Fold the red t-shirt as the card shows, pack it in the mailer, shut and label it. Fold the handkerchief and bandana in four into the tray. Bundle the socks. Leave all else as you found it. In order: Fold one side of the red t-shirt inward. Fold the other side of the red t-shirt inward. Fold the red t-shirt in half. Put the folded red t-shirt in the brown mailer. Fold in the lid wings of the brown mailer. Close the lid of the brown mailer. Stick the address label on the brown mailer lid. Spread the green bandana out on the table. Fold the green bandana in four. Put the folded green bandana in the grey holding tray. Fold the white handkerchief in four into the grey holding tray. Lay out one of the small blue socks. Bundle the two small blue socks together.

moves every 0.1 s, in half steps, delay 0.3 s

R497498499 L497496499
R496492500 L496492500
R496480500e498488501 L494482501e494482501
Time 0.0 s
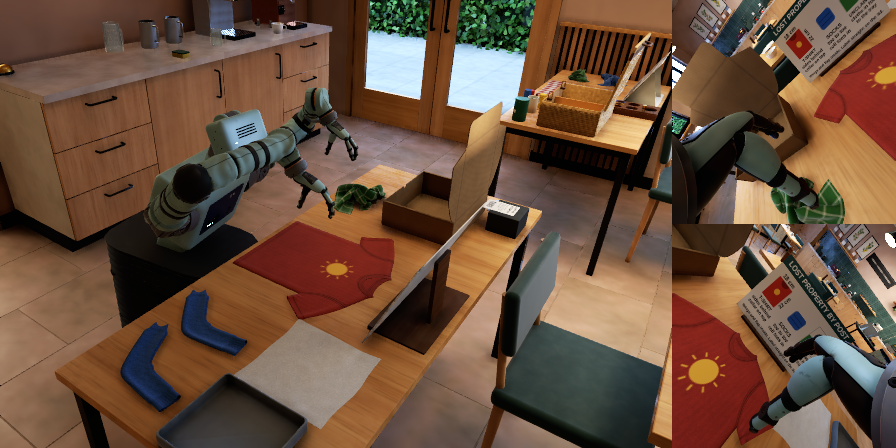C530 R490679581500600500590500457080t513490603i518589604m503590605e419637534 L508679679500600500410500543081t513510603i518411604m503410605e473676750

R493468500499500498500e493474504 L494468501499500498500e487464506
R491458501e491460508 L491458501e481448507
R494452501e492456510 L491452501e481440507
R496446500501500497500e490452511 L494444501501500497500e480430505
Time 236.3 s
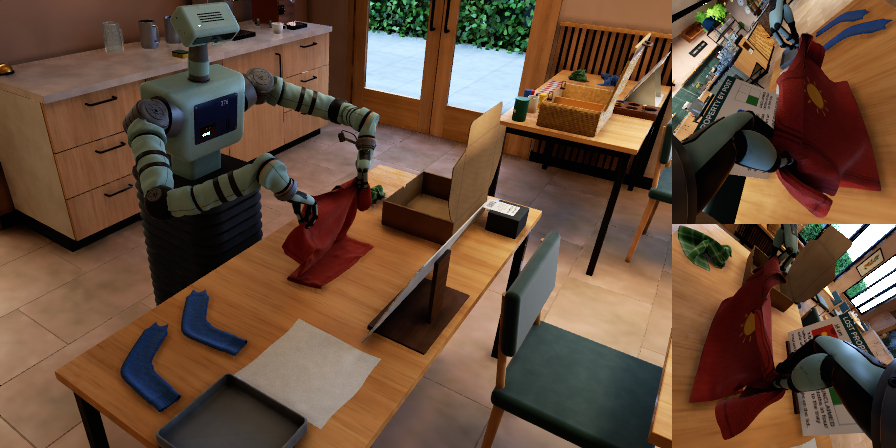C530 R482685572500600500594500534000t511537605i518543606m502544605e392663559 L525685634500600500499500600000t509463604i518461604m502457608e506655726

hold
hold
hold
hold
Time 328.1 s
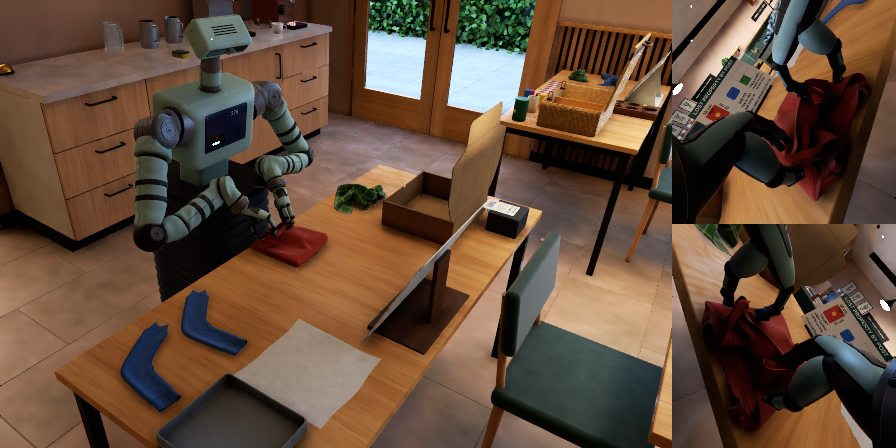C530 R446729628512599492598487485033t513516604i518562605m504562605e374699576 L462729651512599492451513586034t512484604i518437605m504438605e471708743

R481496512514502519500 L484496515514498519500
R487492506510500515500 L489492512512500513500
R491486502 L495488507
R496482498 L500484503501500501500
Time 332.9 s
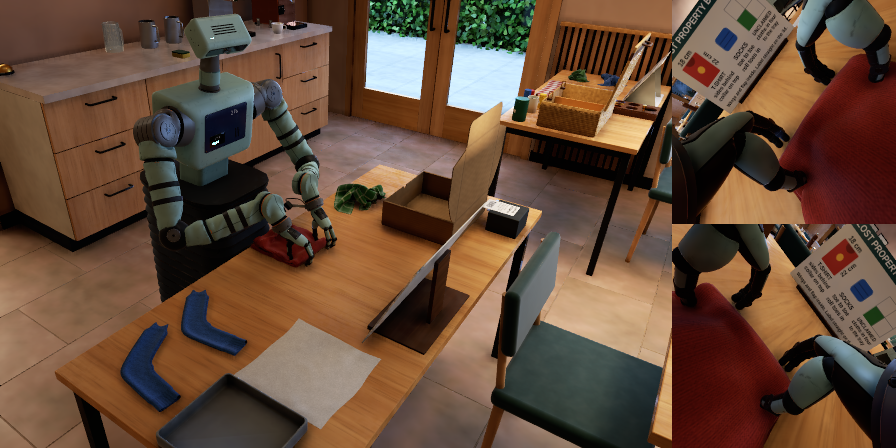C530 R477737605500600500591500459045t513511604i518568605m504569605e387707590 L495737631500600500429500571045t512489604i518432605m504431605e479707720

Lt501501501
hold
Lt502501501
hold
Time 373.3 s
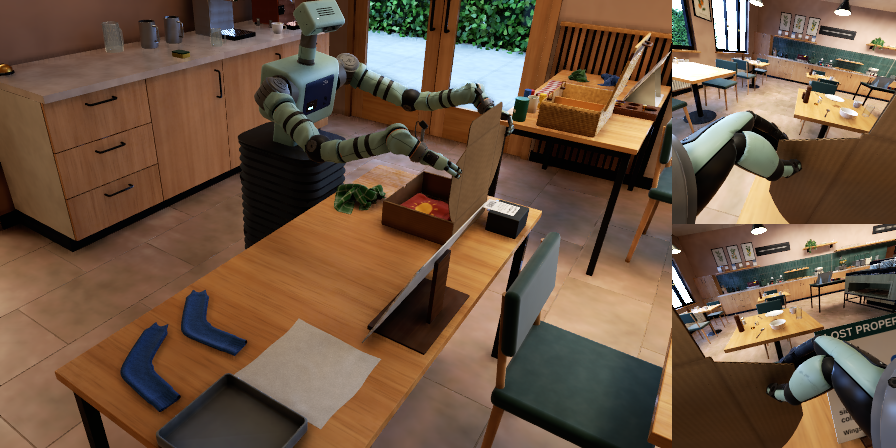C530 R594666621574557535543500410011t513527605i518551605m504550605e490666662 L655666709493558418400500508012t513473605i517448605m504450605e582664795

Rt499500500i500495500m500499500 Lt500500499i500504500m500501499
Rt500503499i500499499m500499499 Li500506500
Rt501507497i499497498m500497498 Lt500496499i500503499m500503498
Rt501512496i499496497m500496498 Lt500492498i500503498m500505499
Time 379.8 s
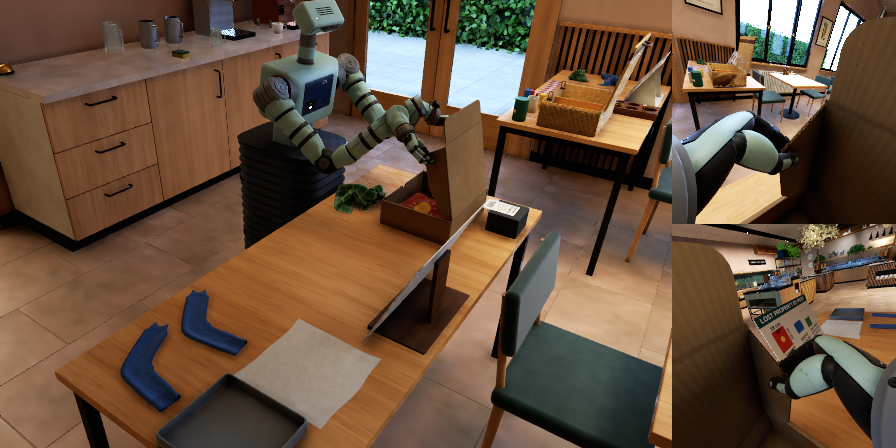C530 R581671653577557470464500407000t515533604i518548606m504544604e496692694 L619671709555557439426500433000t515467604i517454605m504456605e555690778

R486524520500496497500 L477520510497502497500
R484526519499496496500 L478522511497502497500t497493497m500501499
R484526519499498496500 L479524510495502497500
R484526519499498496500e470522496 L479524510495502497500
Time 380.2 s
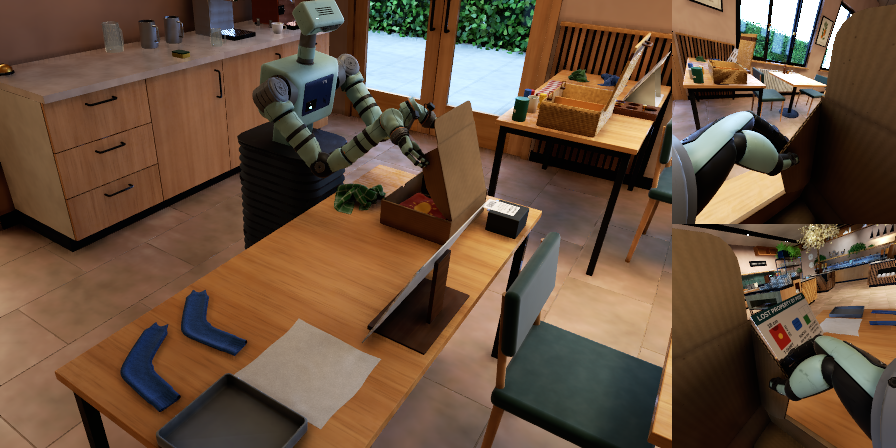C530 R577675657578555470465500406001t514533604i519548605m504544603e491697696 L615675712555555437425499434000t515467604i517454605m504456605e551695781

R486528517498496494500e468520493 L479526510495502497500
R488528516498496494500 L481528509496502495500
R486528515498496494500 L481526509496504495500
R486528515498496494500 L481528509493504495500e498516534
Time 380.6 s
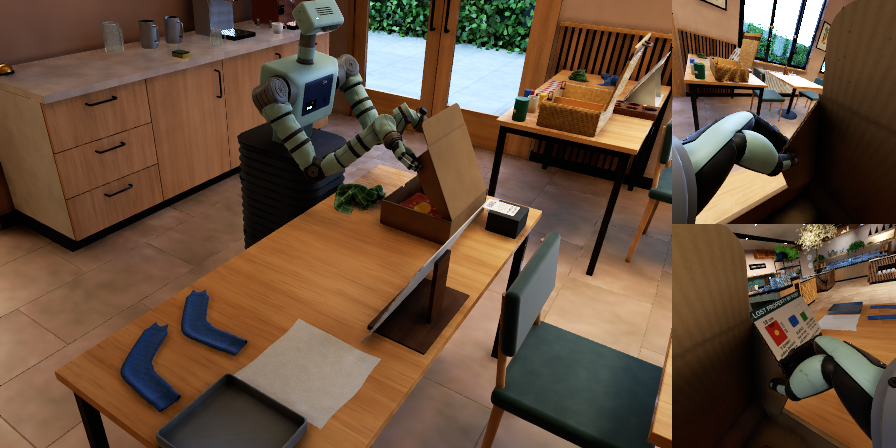C530 R573680660581550469465500407001t514532604i519548605m504544603e484702697 L610680715557550435425499433000t514467604i517454605m504456605e548700787

R486530515498496494500 L482528507493504495500
R489532515499496493500 L484528509496504495500
R488530513498496494500 L482530507496504495500
R489530512498494494500 L484530506495504497500
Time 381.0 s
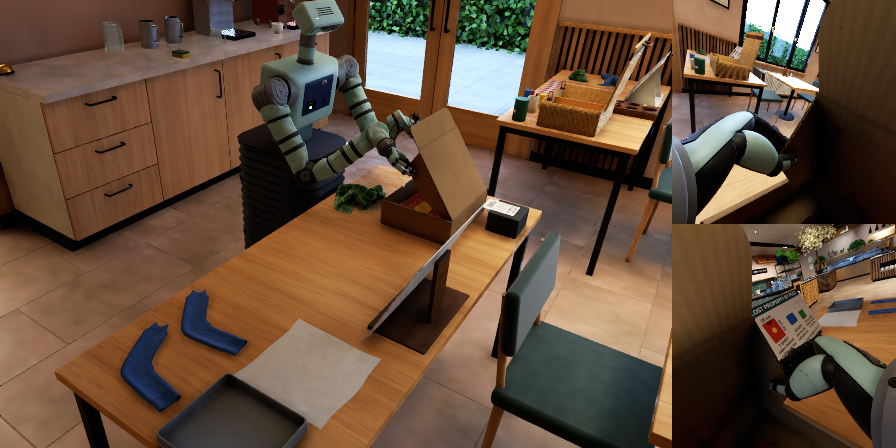C530 R568687663584544469466500406001t513532604i519548605m504544603e476707697 L606687718559544432425499434000t513467604i517453605m504456605e546704794

R491532511498494494500e468508491 L485530507495504497500
R491532511498496494500e471508491 L487530506496504495500t498493498i500508497m500501500
R491530511499496496500e475506495 L488528505497504497500
R492528509500496497500e478506496 L490526504497504497500
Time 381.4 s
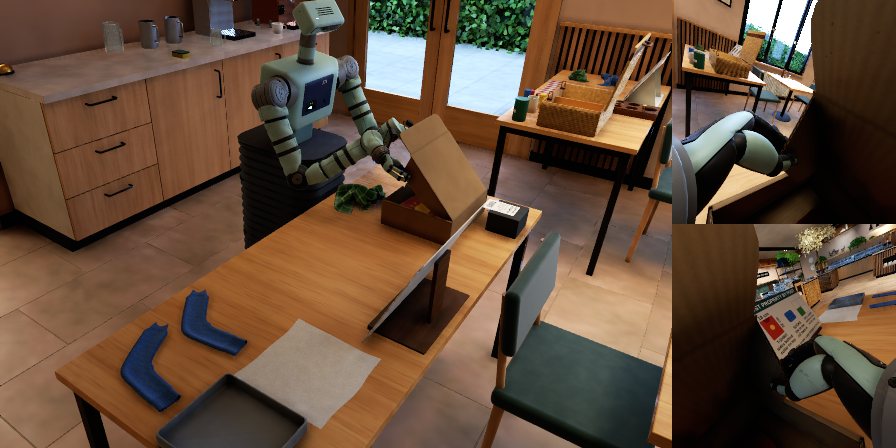C530 R566692665587539470467500406001t513532604i519547605m504544603e469709697 L603692720559539430424499435000t513467604i517453605m504456605e543708800

R497520508 L491520502
R498516507500498500500 L494514502
Rt500505499 L497506500498502501500
R501504502500498500500
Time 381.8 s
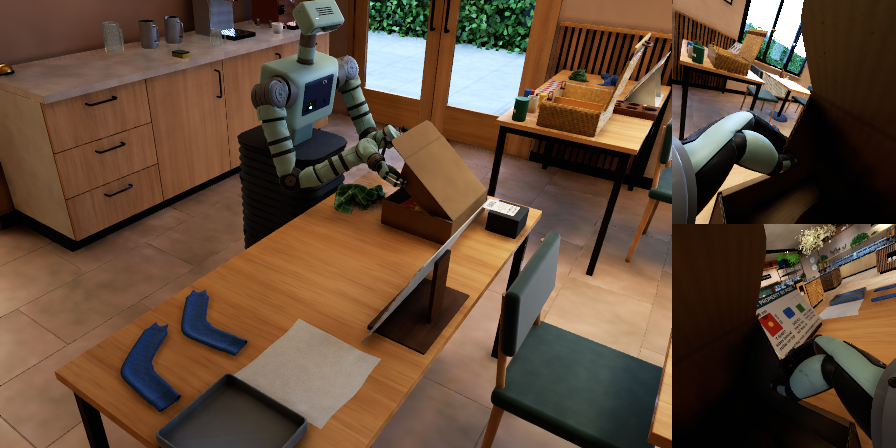C530 R563698666589535470468500405001t513532604i519547605m504544603e464711697 L601698721560535428423500436000t513467604i517453605m504456605e542710805

L497500497
R503502503
Rt500504499i499493498
Rt500501499i500498499 Lm499500500
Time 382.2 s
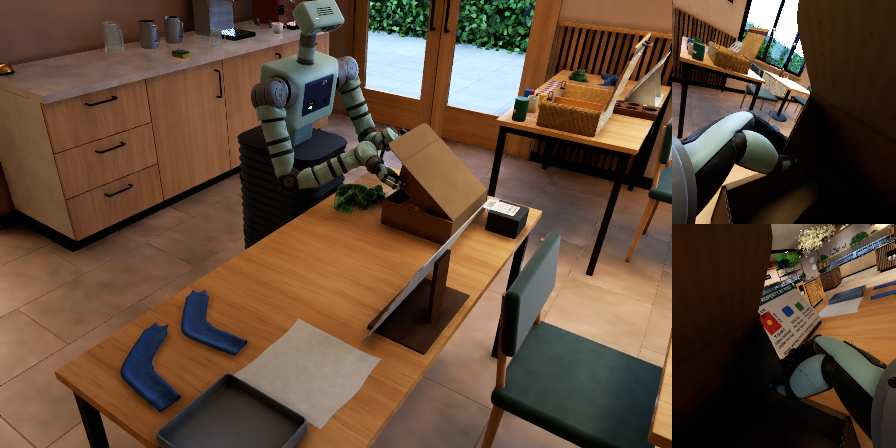C530 R563699666589534470468500405001t513532604i519547605m504544603e463711697 L601699721560534428423499436000t513467604i517453605m504456605e542710806

Rt500499500i500501500m500501500
Rt500498500m500502500
Rt500498500i500501500m500503500
Rt500497500i500502500m500503500 Lt499493498m501503499
Rt500494500i500505499m500506500
Rt499489500i500511499m500512501
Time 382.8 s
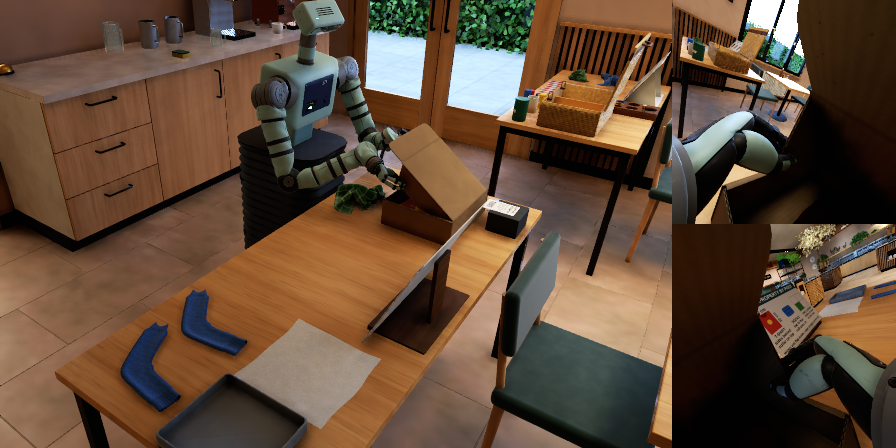C530 R563700667589535470468500405005t513530604i519550606m504546603e463711697 L601699721560535428423499436000t513467604i517453605m503456605e542710805

Rt499489500i499513499m500513501
Ri499511499m500512501
Ri498507499m500508501 Li500509497
Rt500498500i499500500m500505501
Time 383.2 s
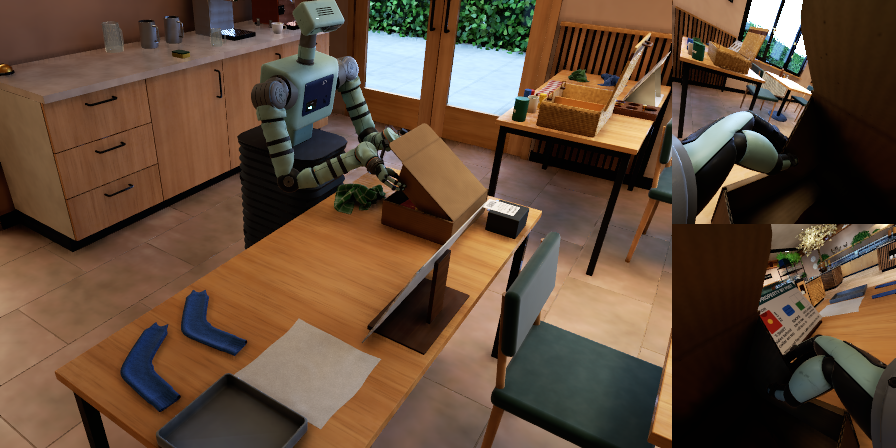C530 R563700667589535471469500405025t513521604i519561605m504557604e463711697 L601699721560535428423499436000t513467604i517454605m504456605e542710805

Ri500497501
Ri500495501
Ri500495501m500499500
Ri500494500m500497500 Lt500492497i499508497
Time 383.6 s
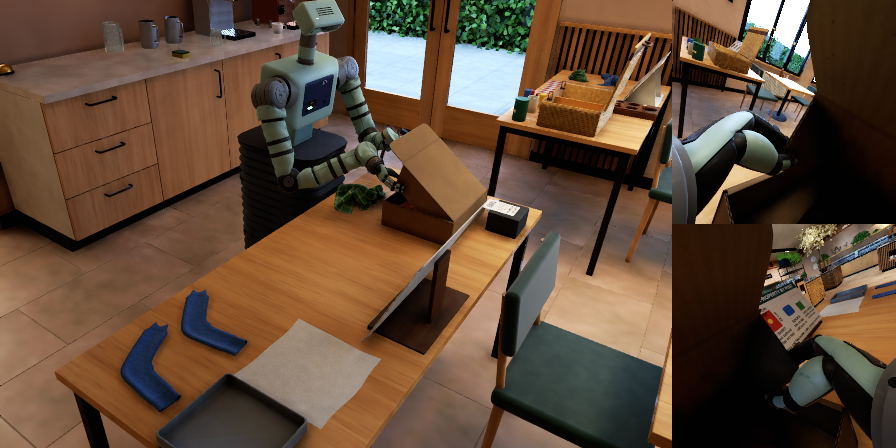C530 R564700667589535471469500405036t512517604i518567605m503566605e463711697 L601699721560535428423499436000t513468605i518454605m504457605e542710805

Rm500496500
Ri500495500
hold
hold
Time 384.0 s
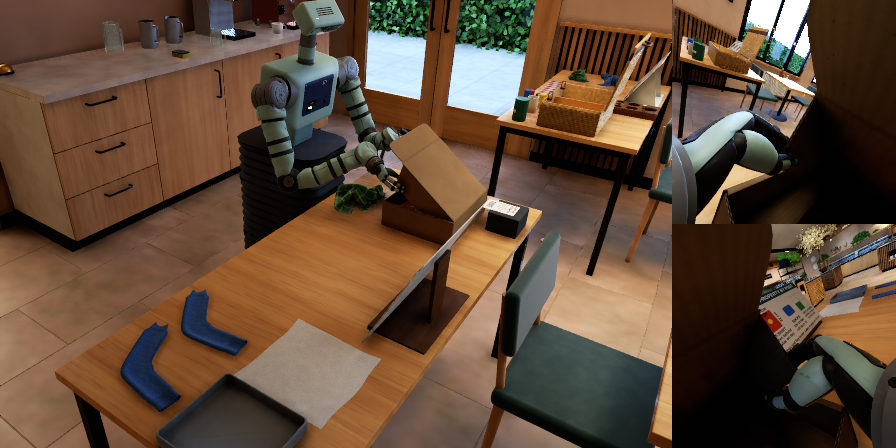C530 R563700667589535471469500405034t512517604i518564605m504564605e463711697 L601699721560535428423499436000t513468604i518454605m504457605e542710805

Ri500496500
R497496503
R485494505500498500500i500496499
R472492508501498502500
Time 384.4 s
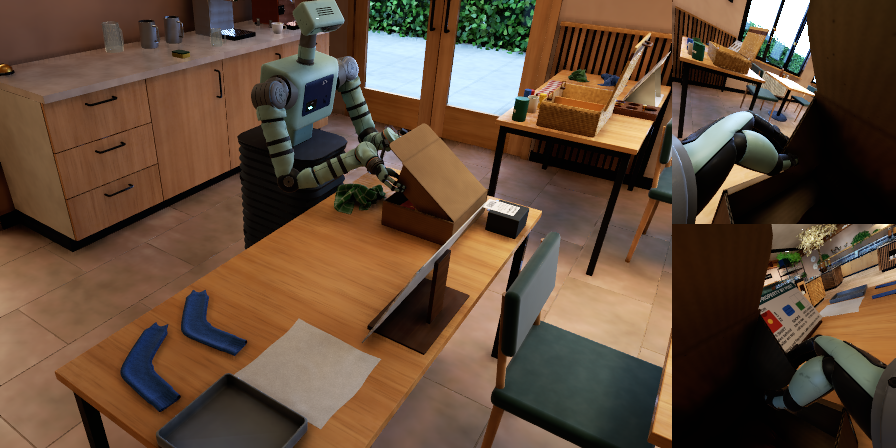C530 R563700667589535471469500405033t512517604i518563606m504562605e463711697 L601699721560535428423499436000t513468604i518454605m504457605e542710805

R456486514501498502500
R448484516500496503500
R450486512498496504500
R453486507497496505500i500499500e462508514
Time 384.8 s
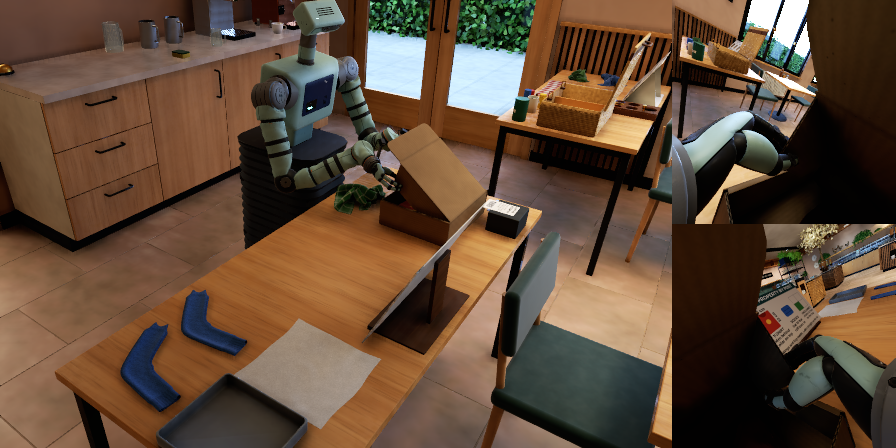C530 R558699668589536472470500405032t512517604i518561605m504562605e458713698 L601699721559535427423499436000t513468604i518455605m504457605e542710805

R459488501491496508500i500501500
R465490499483496514500i500502500
R466490498475494519500i500502500 Lm500503498
R469490495467494523500
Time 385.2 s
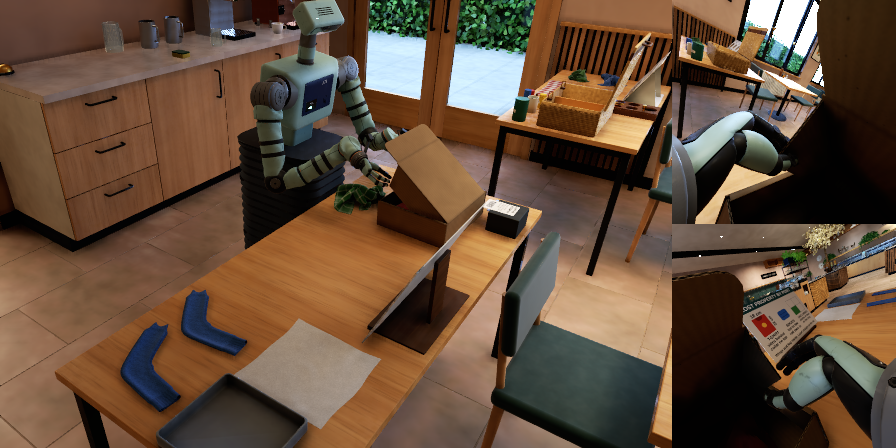C530 R546696670588540474474494404031t512517604i518560605m504562605e449714700 L601699721559535427423499437000t513468604i518456604m504456605e542710805

R472492495461494528500e471484454
R475492495457492530500e473478447
R478492496457492530500e474476449
R479494494457492530500e477474449
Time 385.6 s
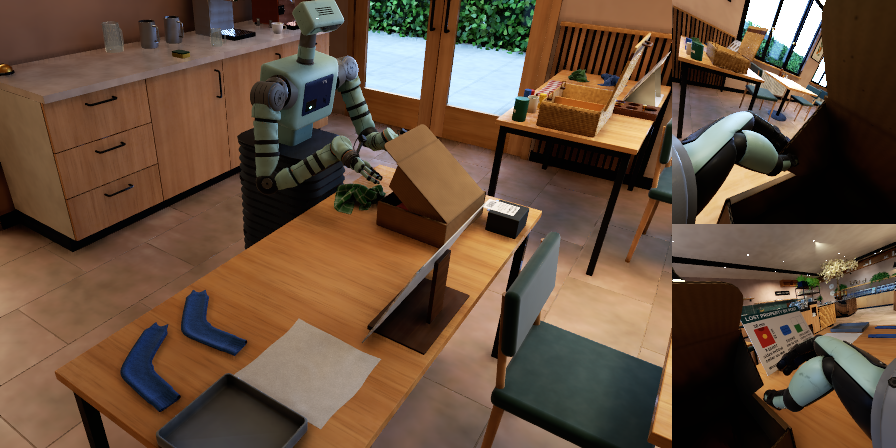C530 R540695669581548467481468407032t512517604i518561605m504562605e442712693 L601700721559535427423499437000t513468604i518456604m504456605e542710805

R483496493460492530500e478472450
R486496493463490527500e481468453 Lt501492497
R488496495464488523500e479464452
R489498496469486522500e478460450
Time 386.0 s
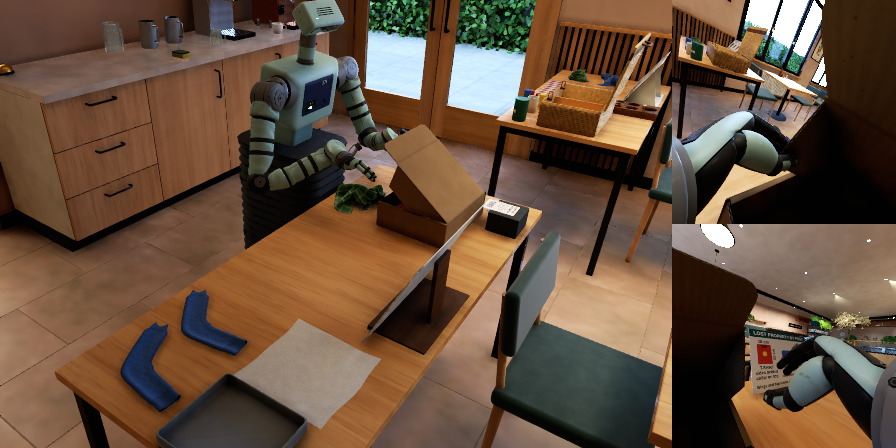C530 R536694667572553455498437422032t512517604i518562605m504562605e437706681 L601700721559535427423499437000t513468604i518456604m504456605e542710805

R489498494470484521500
R489500494469480519500
R490500495468478518500
R490500495468476518500
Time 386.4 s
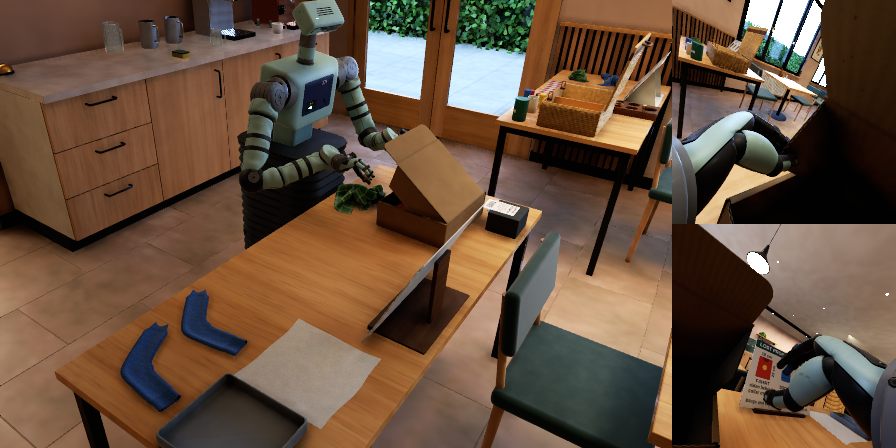C530 R533694665568553449518421442032t512517604i518562605m503562605e431698671 L601700721559535427423499437000t513468604i518456604m504456605e542710805

R489502494468474518500e479430452
R490502495469474516500e483430456
R493502495468476515500e488438465
R495502497466478513500e492446472
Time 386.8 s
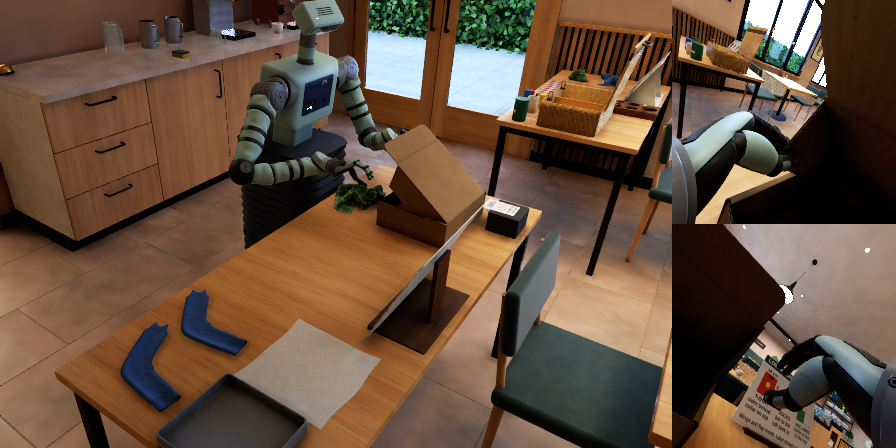C530 R531695664570549448538413469032t512517604i518562605m503562605e425684660 L601700721559535427423499437000t513468604i518456604m504456605e542710806

R496502498465480512500 Lt502492498
R496504498464482510500
R497504500463484509500
R500504503464486507500
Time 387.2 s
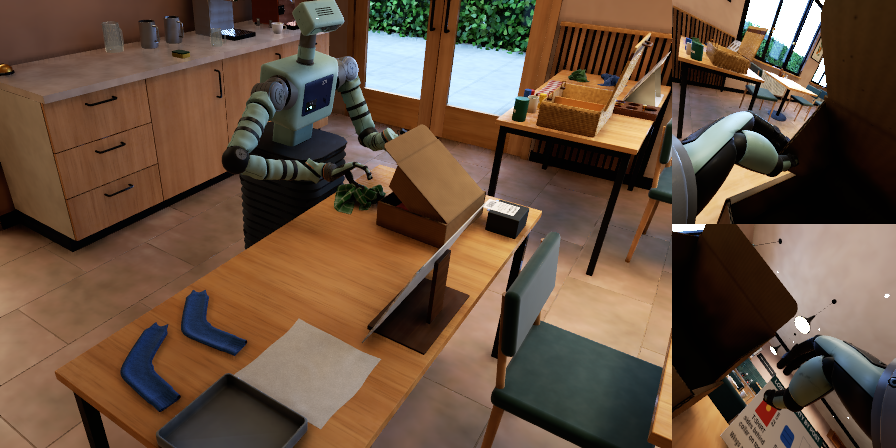C530 R530696663574543448550413499032t512517604i518562605m503562605e423672654 L601700721559535427423499437000t513468604i518456604m504456605e542710805

R501506504463488506500
R504506505463488506500
R508506503463486506500e518484490
R510508505461486504500
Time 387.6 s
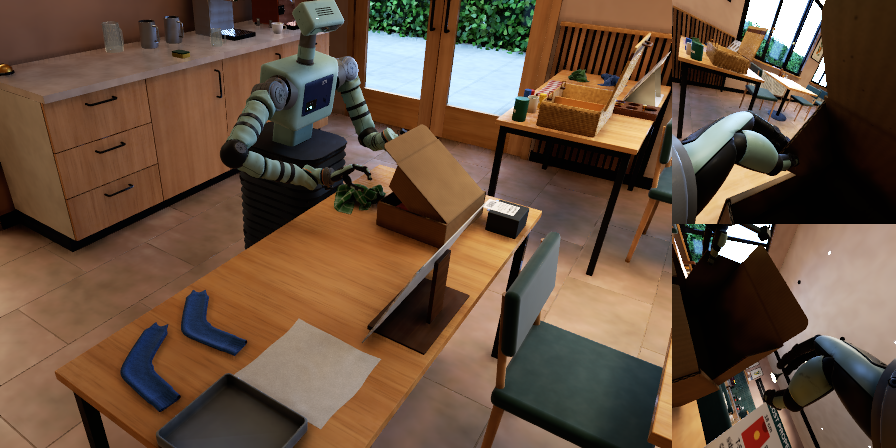C530 R530698662578532446553420529032t512517604i518562605m503562605e423667652 L601700721559535427423499437000t513468605i518456604m504456605e542710805

R512508505460488506500
R514510507461488507500
R517510507461486504500
R519510507461486504500
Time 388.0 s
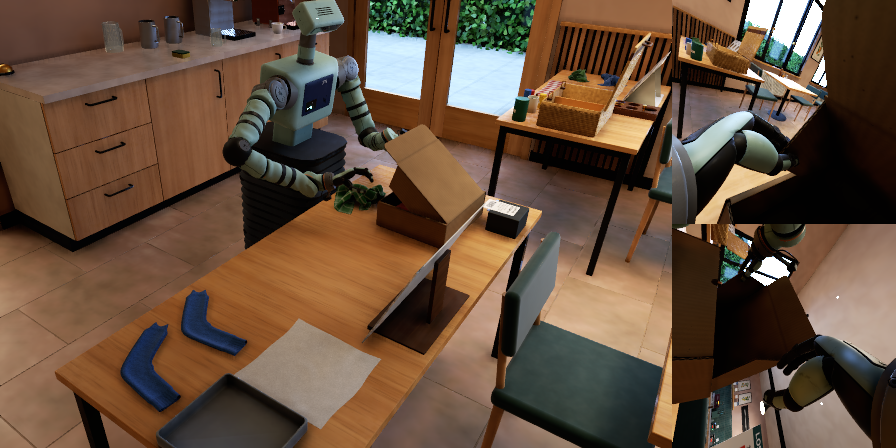C530 R533700663582517446552438560032t512517604i518562605m503562605e427665650 L601700721559535427423499437000t514468605i518456604m504456605e542710805

R521510509460488506500
R523510509460488506500
R523512509460486506500
R525512510460486503500
